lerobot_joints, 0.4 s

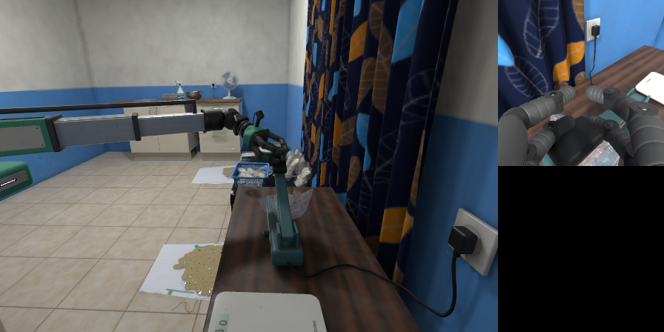R joints -25 193 190 113 68 -9, 1006 206 232, 70 -62 -36, -66 -75 0, 9, tips 18 -13 147, 18 13 147, -18 14 147, -18 -15 147. Torso joints 711. Camera 954 -542 458, -6 94 -33, 100 6 -2
{"j1.pos": -24.6, "j2.pos": 192.8, "j3.pos": 189.7, "j4.pos": 112.8, "j5.pos": 67.9, "j6.pos": -9.0, "grip.pos": 7, "thumb_x.pos": 18.4, "thumb_y.pos": -12.8, "thumb_z.pos": 146.6, "index_x.pos": 18.4, "index_y.pos": 12.6, "index_z.pos": 146.6, "middle_x.pos": -18.4, "middle_y.pos": 13.6, "middle_z.pos": 146.5, "ring_x.pos": -18.4, "ring_y.pos": -15.1, "ring_z.pos": 147.1, "t1.pos": 710.5}

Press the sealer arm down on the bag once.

{"j1.pos": -26.8, "j2.pos": 181.0, "j3.pos": 177.9, "j4.pos": 102.8, "j5.pos": 69.0, "j6.pos": -4.6, "grip.pos": 15, "thumb_x.pos": 18.4, "thumb_y.pos": -19.8, "thumb_z.pos": 146.7, "index_x.pos": 18.4, "index_y.pos": 19.6, "index_z.pos": 146.6, "middle_x.pos": -18.4, "middle_y.pos": 19.6, "middle_z.pos": 146.5, "ring_x.pos": -18.4, "ring_y.pos": -19.7, "ring_z.pos": 146.3, "t1.pos": 710.5}
